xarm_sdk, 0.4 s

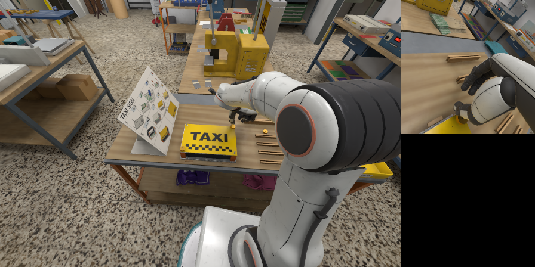R 628 89 103, 7 -1 -100, 73 -68 6, 32, tips 31 41 176, 34 94 178, 9 95 178, -14 57 94, -30 55 85. Base. Head 11 51. Camera 17 173 708, 62 12 -78, 20 -98 0
arm.set_servo_cartesian([627.9, 89.4, 102.5, 176.5, -2.4, 47.0])
arm.set_gripper_position(199)
arm.move_thumb(31.1, 41.2, 176.3)
arm.move_index(34.0, 94.2, 178.4)
arm.move_middle(8.9, 94.5, 177.9)
arm.move_ring(-13.8, 57.1, 94.1)
arm.move_little(-30.0, 55.1, 85.0)
base.move(0.0, 0.0, 0.0)
head.move(11.5, 50.8)

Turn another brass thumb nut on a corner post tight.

arm.set_servo_cartesian([606.5, 79.7, 102.9, 176.4, -2.2, 47.2])
arm.set_gripper_position(191)
arm.move_thumb(16.9, 41.6, 176.0)
arm.move_index(34.0, 94.2, 178.3)
arm.move_middle(8.9, 94.4, 177.8)
arm.move_ring(-13.9, 57.3, 93.3)
arm.move_little(-29.6, 55.0, 85.1)
base.move(0.0, -0.3, 0.0)
